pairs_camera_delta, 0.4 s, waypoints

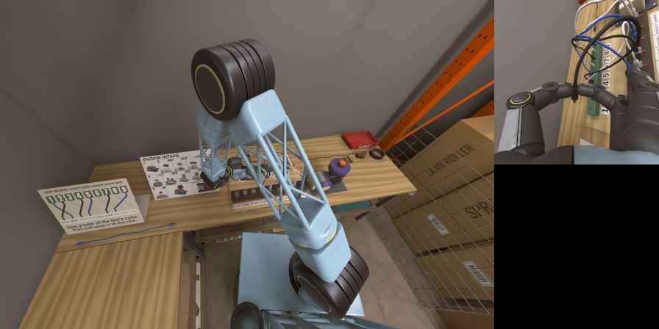R 15 -11 914, 57 -24 78, 20 97 15, 5, tips 0 -18 158, 30 95 176, 0 10 161, -30 95 176. Base. Head 3 53. Camera 1004, 0 -60 -80

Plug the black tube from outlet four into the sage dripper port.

position x=-5 y=+82 z=+14 rotation rx=-11.5 ry=+16.0 rz=-26.0 grip=-5 thumb thumb_x=+0 thumb_y=+17 thumb_z=-11 index index_x=+0 index_y=+0 index_z=+0 middle middle_x=+0 middle_y=-25 middle_z=-17 ring ring_x=+0 ring_y=-1 ring_z=+0 | base forward=+0 left=+0 turn_left=+0.0
